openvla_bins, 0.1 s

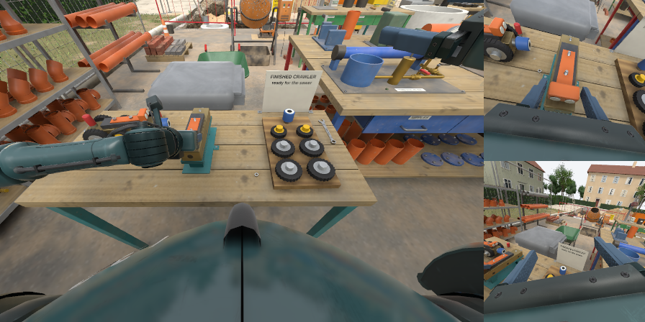R 276 -221 243, -35 -67 65, 86 -50 -5, 110. L -166 -73 489, 0 -23 97, 100 0 0, 65. Base. Head 0 50. Camera 1295, 0 -64 -77

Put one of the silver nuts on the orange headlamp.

128 128 128 128 128 128 255 125 120 120 123 126 121 151 128 128 128 128 128
